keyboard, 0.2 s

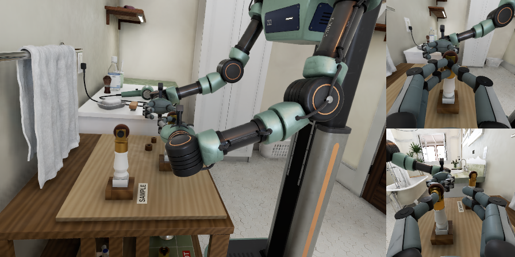R -83 212 797, 15 -1 -99, -99 0 -15, 45, tips 0 -32 145, 12 30 146, -12 30 146. L -35 218 719, -16 1 99, 99 0 16, 4, tips 0 11 145, 12 -14 147, -12 -7 145. Base. Camera 395, 3 30 95, 99 -10 0

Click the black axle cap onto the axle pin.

R> s2 L> w5 x4
